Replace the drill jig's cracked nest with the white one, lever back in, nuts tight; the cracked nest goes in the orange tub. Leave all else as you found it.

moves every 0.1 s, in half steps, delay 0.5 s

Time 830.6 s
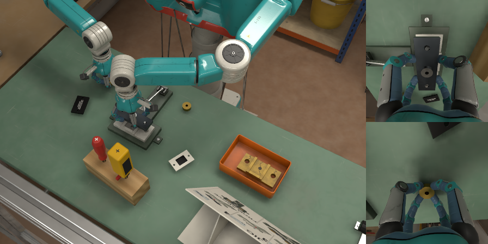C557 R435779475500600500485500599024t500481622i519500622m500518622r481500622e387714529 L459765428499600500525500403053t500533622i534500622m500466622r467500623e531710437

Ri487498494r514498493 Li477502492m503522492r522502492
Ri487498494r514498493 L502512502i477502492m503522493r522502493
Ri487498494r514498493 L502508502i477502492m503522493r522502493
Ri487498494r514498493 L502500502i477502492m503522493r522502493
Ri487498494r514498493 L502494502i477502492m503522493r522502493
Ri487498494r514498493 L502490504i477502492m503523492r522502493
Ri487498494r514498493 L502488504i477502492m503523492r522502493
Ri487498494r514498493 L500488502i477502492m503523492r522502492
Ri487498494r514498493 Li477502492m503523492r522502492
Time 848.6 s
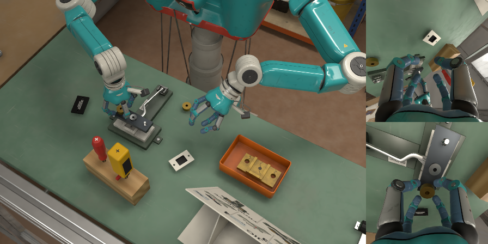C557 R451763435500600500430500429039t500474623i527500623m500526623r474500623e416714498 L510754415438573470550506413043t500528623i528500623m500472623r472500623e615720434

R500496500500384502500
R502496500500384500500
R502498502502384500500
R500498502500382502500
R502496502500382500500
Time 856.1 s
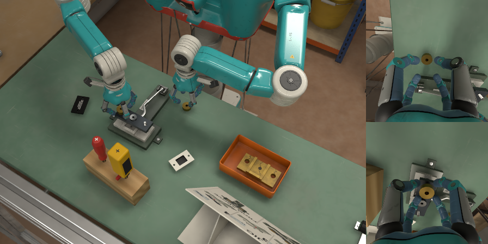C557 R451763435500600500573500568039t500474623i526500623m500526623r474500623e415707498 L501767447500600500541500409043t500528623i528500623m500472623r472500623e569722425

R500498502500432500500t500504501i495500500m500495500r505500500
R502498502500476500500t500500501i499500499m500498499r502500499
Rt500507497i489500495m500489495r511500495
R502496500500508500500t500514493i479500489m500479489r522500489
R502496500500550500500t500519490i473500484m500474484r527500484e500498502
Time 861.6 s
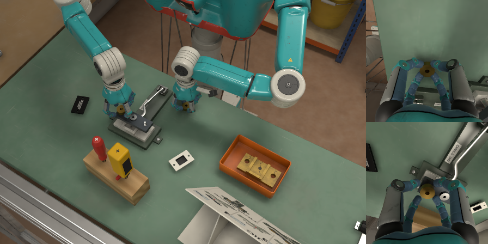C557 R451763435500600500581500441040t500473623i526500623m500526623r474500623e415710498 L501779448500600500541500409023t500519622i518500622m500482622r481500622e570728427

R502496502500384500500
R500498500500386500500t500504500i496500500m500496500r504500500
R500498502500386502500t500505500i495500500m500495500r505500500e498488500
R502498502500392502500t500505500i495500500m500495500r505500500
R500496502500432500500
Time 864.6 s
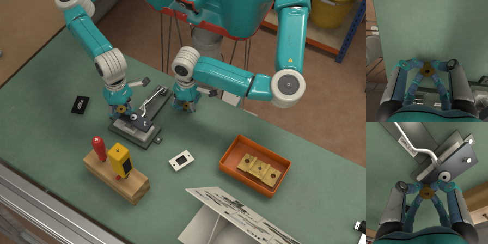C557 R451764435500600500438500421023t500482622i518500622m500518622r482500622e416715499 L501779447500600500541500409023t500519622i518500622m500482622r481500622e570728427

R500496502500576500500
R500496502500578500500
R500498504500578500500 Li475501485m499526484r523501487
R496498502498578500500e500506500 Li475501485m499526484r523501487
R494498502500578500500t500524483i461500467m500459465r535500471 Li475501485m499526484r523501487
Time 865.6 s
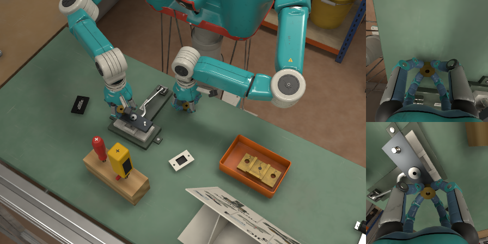C557 R452764435500600500411500545023t500483621i519500622m500519622r483500621e418719499 L501779448500600500541500409023t500519622i518500622m500482622r481500622e570728427

Rt500518489i467501478m501466477r526501482 Lt500484492i476501486m499524485r522502488
Rt500506497i487500495m500487495r510500496 Lt500486493i479502488m499522487r519502490
Rt500499500i501500500m500500501r499500500 Lt500487494i480502490m499520489r517502492
Rt500498500i501500500m500502500r498500500 Lt500488494i482502490m499519490r516502492
Rt500499499i502500500m500503500r498500499 Lt500489495i483502491m499518491r515502493
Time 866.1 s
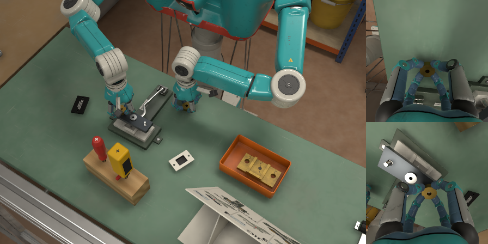C557 R452764435500600500421501561022t500485620i520500622m500521623r485500620e419720499 L501779447500600500541500409023t500519622i518500622m500482622r481500622e570728427

Rt500498499i504500500m500505500r498500500 Li483502491m499517491r514502493
R498498502t500494500i505500500m500506500r493500501 Li484502492m499517491r514502494
Rt500492501r491500501 Lt500490495i484502492m499516492r513502494
Rt500493502i503500500r492500501 Li484502492m499516492r513502494
Rt500497501r496500501 Li485502492m499516492r513502494
Li485502492m499516492r513502494
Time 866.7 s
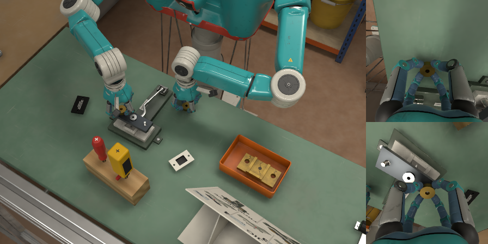C557 R451764435500600500422500563031t500479621i523500623m500524623r480500621e419720499 L501779447500600500541500409023t500519622i518500622m500482622r481500622e570728427

L502488502i485502492m499516492r513502494
L502478502i485502492m499516492r513502494
L500462500i485502492m499516492r513502494
R502496502 L500446502i485502493m499515492r513502494
R502488502 L502434502t500489495i483502492m499518491r515502493
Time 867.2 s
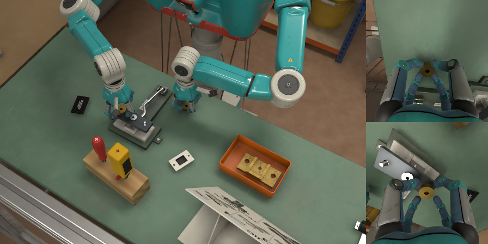C557 R451764435500600500422500563043t500472623i528500623m500528623r472500623e418720499 L501779448500600500541500409024t500519622i518500622m500482622r481500622e570728427

R500476502 L502430502t500487494i481502490m499520489r517502492e488448486
R498462504 L496430498500500498500t500485492i478502488m499522487r519502490e488434482
R492454510t500495500i505500500m500505500r495500500 L488438492i478502488m499522487r519503490e484444488
R472464526494494500500t500487500i513500500m500513500r487500500 L464456472500494500500i479502488m499522487r519503490
R454482542488486500500t500480500i520500500m500520500r480500500 L440474452500486500500t500486493i479503488m498522487r519503490
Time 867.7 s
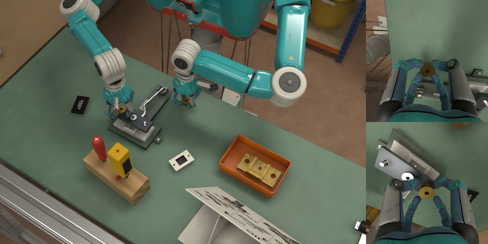C557 R451763435500600500422500562043t500472623i528500623m500528623r472500623e418720499 L501768447500600500541500409024t500519622i518500622m500482622r481500622e569723425

R440498552478474500500 L424484442500472500500i479503488m498522487r519503490
R438502554468462500500t500491500 L418490438500458500500i479503488m498522487r519503490
R440502556458454504500 L424492440498448500500i479503488m498522487r519503490
R440500556452448508500i502500500e413520626 L432494446498442502500i479503488m498522487r519503490
R444498554450446514500 L444494456498444502500i479503488m498522487r519503490
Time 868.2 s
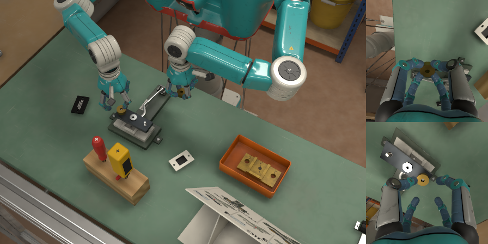C557 R446755440500600495419503558066t500460623i539500623m500539623r461500623e410719504 L493754441500600500546500411023t500519622i518500622m500482622r481500622e562710423

R452494548450450518500 L458494466498452500500i479503488m498522487r519503490
R462492542454456520500 L472496478498466502500i479503488m498522487r519503490
R470492534460464520500 L484496488498480502500i479503488m498522487r519503490
R480492522470476516500 L494496494i479503488m498522487r519503490
R488494514482486510500 Li479503488m498522487r519503490
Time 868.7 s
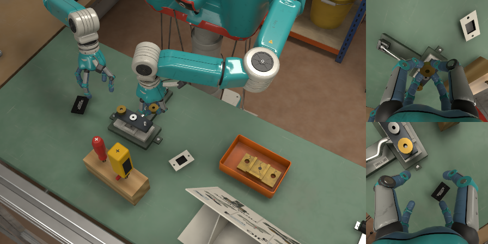C557 R429756454505590457402512515084t500451623i549500623m500549623r451500623e387725535 L473753425500600500581500442023t500519622i518500622m500482622r481500622e545707428

R496496508492492504500 Li479503488m498522487r519503490
R500496504498498502500 Li479503488m498522487r519503490
Li479503488m498522487r519503490
R500498500 Li479503488m498522487r519503490
Li479503488m498522487r519503490
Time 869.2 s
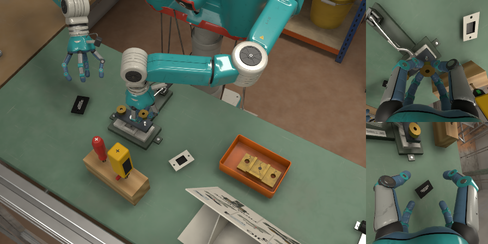C557 R422754461509573432401497484084t500451623i549500623m500549623r451500623e381726559 L469753422500600500590500457023t500519622i518500622m500482622r481500622e540706430

Li479503488m498522487r519503490
L500498502500498500500t500483491i475503485m498525484r523503487
L500504502500492500500t500481489i473503483m498528482r525503485
L500510504500488500500i473503482m498528481r526503484
L500520504500482500500i473503482m498528481r526503484
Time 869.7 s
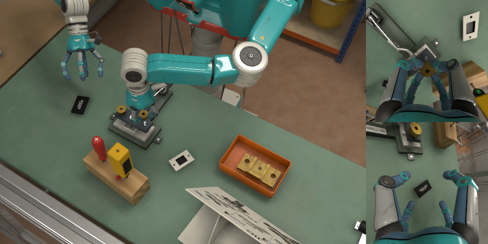C557 R421754461509572431402496483084t500451623i549500623m500549623r451500623e381725560 L469753422500600500590500457023t500519622i518500622m500482622r481500622e540706430

L500528504500476500500i473503482m498528481r526503484
L500528504500482500500i473503482m498528481r526503484
L500522502500492502500i473503482m498528481r526503484
L500516500i473503482m498528481r526503484
L502508500500508500500i473503483m498527482r525503485
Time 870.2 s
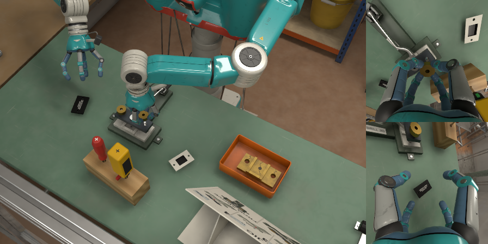C557 R421754461509572432402496483084t500451623i549500623m500549623r451500623e381725560 L469756422500600500594500465023t500519622i518500622m500483622r481500622e540708430

L500502502500548500500i474503484m498527483r525503486
L500498502500592500500t500482490i474503484m498526483r524503486
L500496502500614500500i475503484m498526483r524503486
L498498502500618500500i475503485m498526484r524503486
L498498502500618500500i475503485m498525485r523503487
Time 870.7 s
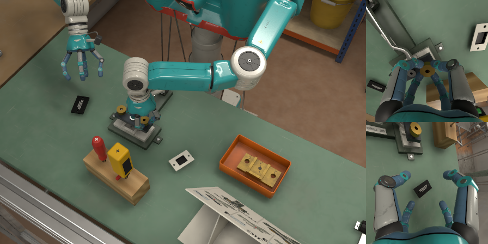C557 R421754461509572432402496483084t500451623i549500623m500549623r451500623e381725560 L469762422500600500596500471023t500519622i518500622m500483622r481500622e540711431

L498498502500618500500i475503485m498525485r523503487
L498498502500618498500i475503485m498525485r523503487
L498498502502618500500t500483491i475503485m498525485r523503487
L498498502502618500500i475503485m498525485r523503487
L498498502500618500500i475503485m498525485r522503488
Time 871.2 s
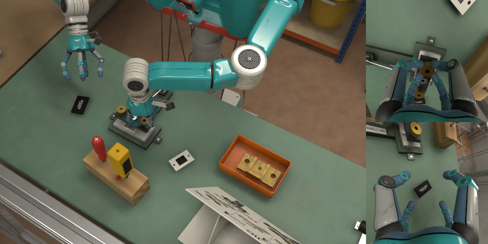C557 R422754461509572432402496483084t500451623i549500623m500549623r451500623e381725560 L469762422500600500528500404023t500519622i518500622m500483622r481500622e541708430

L498498502500616500500i475503485m498525485r522503488
L498498502502616500500i475503485m498525485r522503488
L498498502502618500500i476503485m498525485r522503488e498504502
L498498504500618500500i476503486m498525485r522503488
L498498504500616500500t500484491i476503486m498525485r522503488
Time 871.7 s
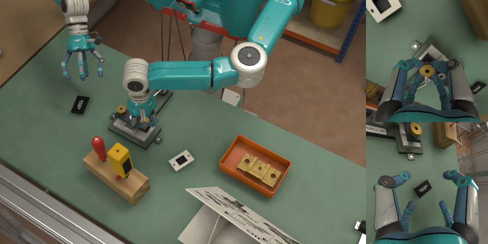C557 R421754461509572432402496483084t500451623i549500623m500549623r451500623e381725560 L469762422500600500426500432023t500519622i518500622m500482622r482500622e541706430

L498498504502616500500i476503486m498525485r522504488
L498498504502618500500i476503486m498524485r522504488
L500498504500618500500i476503486m498525485r522503488
L500498504500616500500i476503485m498525484r522503487
L500498502502616500500i476503485m498525484r522503487
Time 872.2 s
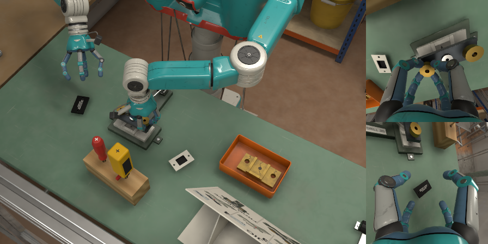C557 R421754461509572432402496483084t500451623i549500623m500549623r451500623e381725560 L469762422500600500406500535023t500519622i518500622m500482622r481500622e540705430

L500498502502618500500i476503485m498525484r523503487
L500498502500618500500t500483491i475503485m498525484r523504487
L500498502500618498500i475503485m498526484r523504487
L500498502500618498500t500487494i481502490m498520489r518502491
L500498502500616500500t500495498i493501497m499507497r507501497
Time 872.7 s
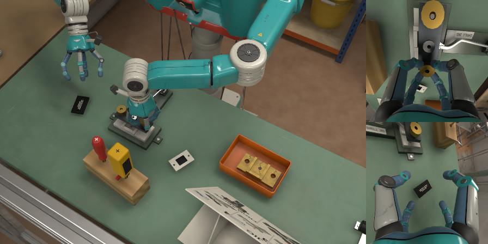C557 R421754461509572432402496483084t500451623i549500623m500549623r451500623e381725560 L469762422500600500489500599023t500519622i518500622m500482622r481500622e541704430

L500498502502608500500t500501500i501500500m500499500r499500500
L500500502502568500500t500502500i502500500m500498500r498500500
L500500502500524500500t500503500i503500500m500497500r497500500
L502498500t500503500i503500500m500497500r497500500
hold
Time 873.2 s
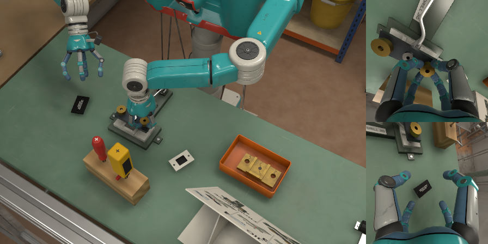C557 R421754461509572432402496483084t500451623i549500623m500549623r451500623e381725560 L469762422500600500585500553024t500519622i518500622m500482622r481500622e540702430

Li504500500m500496500r498500500
Lt500502500r498500500
L500496502500474500500i503500501m500496501r498500501
L500496502500426500500t500502501i502500501r498500501
L500496502498394500500i502500501e500512502
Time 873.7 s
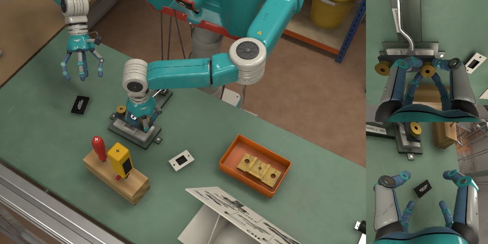C557 R421754461509572432402496483084t500451623i549500623m500549623r451500623e381725560 L469763422500600500597500526032t500524622i522500622m500478622r476500622e540702430

L502496502498384500500r499500500
L502496502498384500500
L502496500500384500500
L500498500500382502500
L500498502498382502500
L502496502498384500500
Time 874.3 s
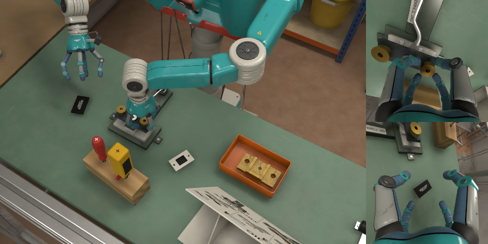C557 R421754461509572432402496483084t500451623i549500623m500549623r451500623e381725560 L469762422500600500567500575039t500526623i526500623m500474623r474500623e540704430

L502496502500382500500
L500498502500384500500
L500498500498384500500
L502496500498384500500
L502496502498382500500
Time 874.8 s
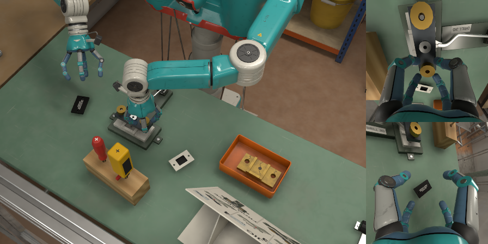C557 R421754461509572432402496483084t500451623i549500623m500549623r451500623e381725560 L469762422500600500463500593039t500526623i526500623m500474623r474500623e540704430

L500496502498382500500
L500496502498384502500
L500496502498384502500
L502498500500382500500
L502498502500384500500
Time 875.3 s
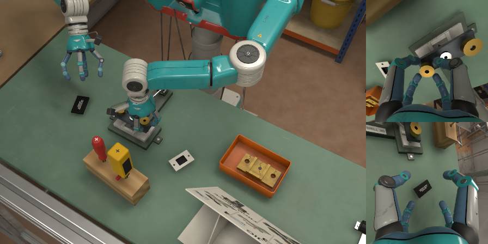C557 R421754461509572432402496483084t500451623i549500623m500549623r451500623e381725560 L469762422500600500400500509039t500526623i526500623m500474623r474500623e540705430

L500496502500384500500
L500496502498384500500e500514502
L500498502498382500500
L500498502500382500500
L500496502500384502500
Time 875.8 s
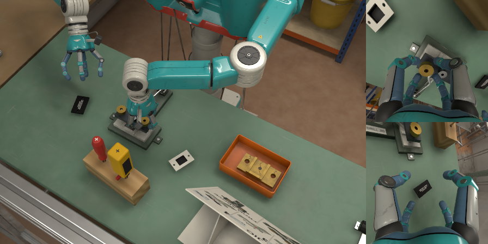C557 R421754461509572432402496483084t500451623i549500623m500549623r451500623e381725560 L469762422500600500448500414039t500526623i526500623m500474623r474500623e540706430

L502498502498384502500t500494500i495500500m500505500r505500500
L502498500498384500500
L500498502500410500500t500494500i495500500m500505500r505500500
L500498502500456500500t500498499i498500499m500502499r502500499
Lt500493496i491500496m500509496r509500496
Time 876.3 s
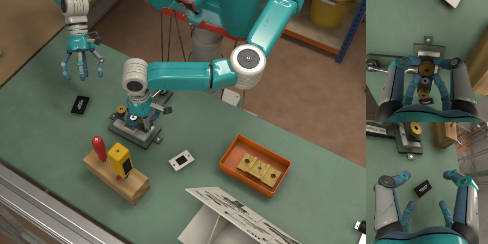C557 R421754461509572432402496483084t500451623i549500623m500549623r451500623e381725560 L469762422500600500553500415039t500526623i526500623m500474623r474500623e540709431

Lt500488494i484500492m500516492r516500492
L500496502500528500500t500484492i479500489m500520490r519500490
L500494502500574500500t500486493i481500490m500517491r517500491
L500494502500606500500t500486493m500517491
L500494502500616500500i481500490r517500491
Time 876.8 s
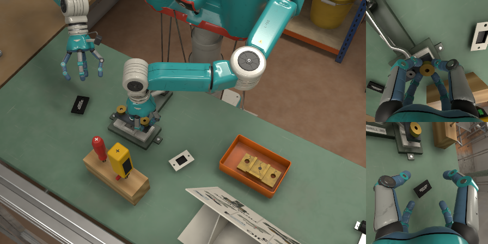C557 R421754461509572432402496483084t500451623i549500623m500549623r451500623e381726560 L469762422500600500597500474028t500521623i521500623m500479623r479500623e540711431

L500496502500616500500
L500496500500616500500
L500494500502616500500t500485492i479500489m500519490r518500490
L500494500502618500500t500483491i477500487m500522488r521500488
L500496500500618500500t500481489i474500484m500525485r524500486
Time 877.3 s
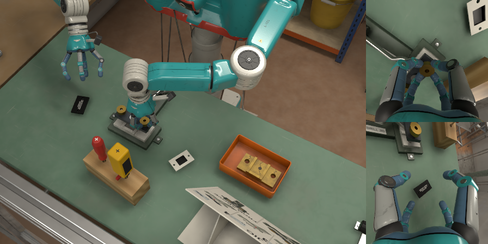C557 R421754461509572432402496483084t500451623i549500623m500549623r451500623e381726560 L469763422500600500566500425023t500519622i519500622m500482621r482500621e540709430

L500496500500616500500t500480489i473500483m500526484r525500485
L500496500500616500500
L500496500500618500500t500481489r524500485
L500496500500616500500
L500496500500616500500t500482490i474500485r524500486
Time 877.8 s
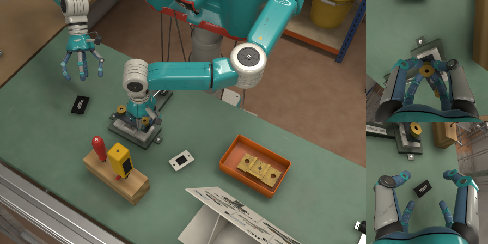C557 R421754461509572432402496483084t500451623i549500623m500549623r451500623e381726560 L469763422500600501462501407023t500518622i519500622m500482621r482500621e540707430

L500496500500618500500e500502500
L498496500502618500500
L498496500502618500500i475500485m500525485
L498496500500616500500
L498496502500618500500
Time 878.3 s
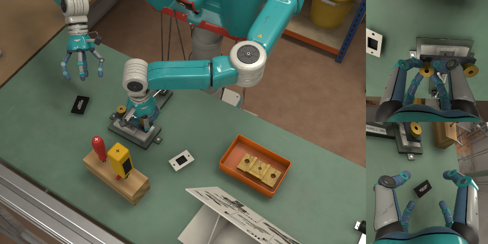C557 R421754461509572432402496483084t500451623i549500623m500549623r451500623e381726560 L469763422500600500400500492023t500518622i519500622m500482621r482500621e540705430

L498496502500618500500t500483491i476500486m500524486r523500486
L498496502502618500500
L498496502502616500500
L498496502500616500500
L498496502500618500500i477500487m500523487r522500487
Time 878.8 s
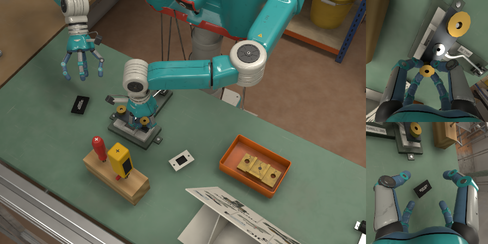C557 R421754461509572432402496483084t500451623i549500623m500549623r451500623e381725560 L469763422500600500448500585023t500518622i518500622m500482621r482500621e540704430

L500496502502618500500t500491496i488500494m500512494r512500494
L500496502502618500500t500499500i499500500m500500501r501500500
L500496502500590500500t500501500i501500500m500499500r499500500
L500496504500542500500t500502500i502500500m500498500r498500500
L500498502500512500500t500503499i503500499m500497499r497500499
